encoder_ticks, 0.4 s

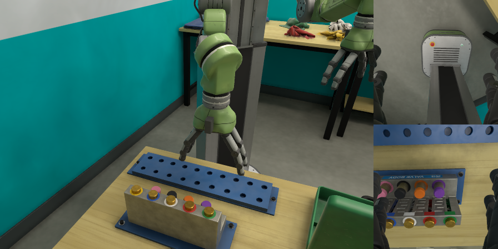R joints 26 -4 27 89 124 143 53, 427 -368 171, 1 0 -100, 70 71 1, 126, tips 18 -75 147, 18 74 148, -18 74 147, -18 -73 147. L joints -18 -46 87 74 114 154 -138, 374 103 284, 0 0 -100, 0 -100 0, 126, tips 18 74 147, 18 -74 147, -18 -74 147, -18 74 147. Torso joints 791. Base. Camera 904 -635 595, -79 33 -51, 39 92 -1
2347,1999,2350,3058,3460,3671,2646,126,18,-75,147,18,74,148,-18,74,147,-18,-73,147,1845,1520,3043,2892,3349,3806,480,126,18,74,147,18,-74,147,-18,-74,147,-18,74,147,791,0,0,2048

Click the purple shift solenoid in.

2313,1767,2523,3183,3306,3855,2526,126,18,-74,147,18,75,147,-18,75,147,-18,-76,146,1846,1524,3040,2890,3351,3804,481,126,18,74,147,18,-74,147,-18,-74,147,-18,74,147,791,0,0,2048
